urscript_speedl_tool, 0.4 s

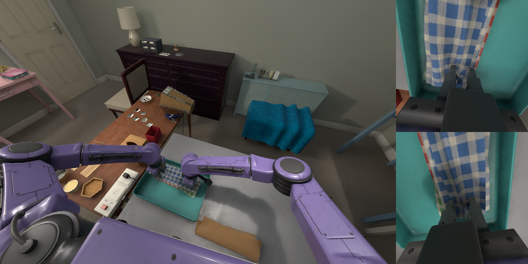R -29 698 258, 0 100 0, 35 0 94, 29. L -206 700 311, 0 100 -1, -35 -1 -94, 24. Base. Camera 729, 0 75 66, 100 0 0

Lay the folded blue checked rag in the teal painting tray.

speedl(in_tool([0.000, -0.013, 0.003, 0.00, 0.00, 0.00]), a=5) # right
rq_move(163) # right
speedl(in_tool([0.000, 0.011, 0.003, 0.00, 0.00, 0.00]), a=5) # left
rq_move(180) # left
set_base([0.000, 0.000, 0.000])
